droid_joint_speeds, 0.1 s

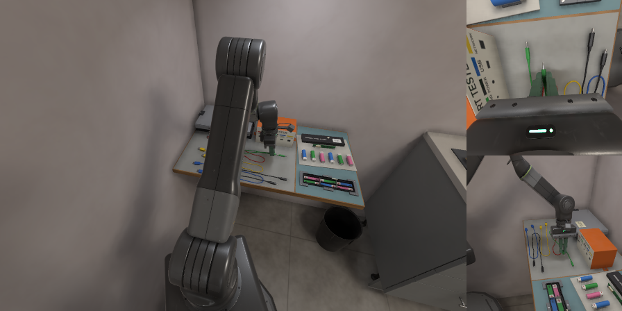R joints 29 55 77 -16 48 100, 507 -372 852, -10 -18 -98, -88 48 0, 8. Torso joints 473. Camera -90 -23 1516, 67 -18 -72, -26 -97 0

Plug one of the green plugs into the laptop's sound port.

[-0.17, -0.22, 0.13, 0.01, -0.12, -0.88, 1.00, 0.000]
